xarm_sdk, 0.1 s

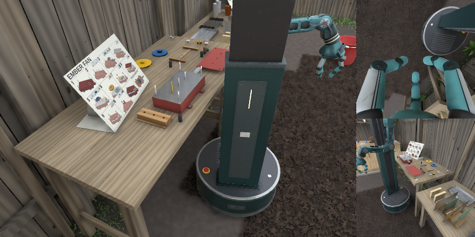R 48 -352 896, 0 0 -100, 35 94 0, 40, tips 0 -29 153, 25 14 152, -24 14 153. Base. Camera -1107 124 1543, 75 16 -64, 16 -99 -6
arm.set_servo_cartesian([48.4, -352.0, 895.6, 179.9, 0.2, 159.4])
arm.set_gripper_position(230)
arm.move_thumb(0.0, -28.6, 152.9)
arm.move_index(24.7, 14.3, 152.4)
arm.move_middle(-24.1, 13.9, 152.8)
base.move(0.0, 0.0, 0.0)

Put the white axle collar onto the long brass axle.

arm.set_servo_cartesian([51.5, -351.9, 895.5, 180.0, 0.1, 159.4])
arm.set_gripper_position(231)
arm.move_index(24.6, 14.2, 152.7)
arm.move_middle(-24.5, 13.8, 152.9)
base.move(7.8, 0.2, 3.3)
